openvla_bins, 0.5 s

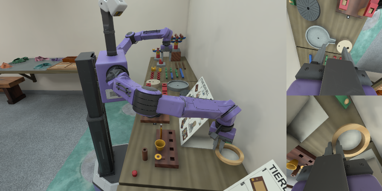R 347 243 701, 5 88 48, 80 25 -54, 14. L 195 -306 1289, 4 88 48, -100 0 9, 54. Base. Camera 1434, -4 -88 -47

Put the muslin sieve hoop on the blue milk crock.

126 93 109 128 128 128 0 128 128 128 128 128 128 146 128 128 128
